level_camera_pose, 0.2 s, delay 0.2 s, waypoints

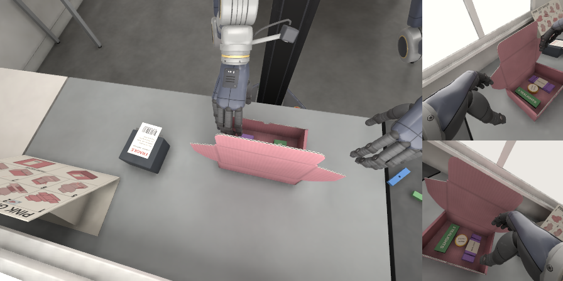R 27 469 258, 16 98 -8, -34 -3 -94, 83, tips 15 -1 124, 21 94 125, 4 99 125, -12 99 122, -28 97 106. L 287 451 177, -33 94 10, 55 10 83, 84, tips 15 1 125, 21 -95 125, 4 -100 125, -12 -99 122, -27 -94 107. Base. Camera 682, -11 92 38, 99 11 0
R507617314516598492466497406083t500500500i500500500m500500500r500500500l500500500 L572613294467594510555510583084t500500500i500500500m500500500r500500500l500500500 B500500500

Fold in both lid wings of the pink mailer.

R496608313524596486455498411073t500505500i500494500m500495500r500495500l500497501 L568609289460591510542509590077t499497500i500504500m500505500r500505500l500505502
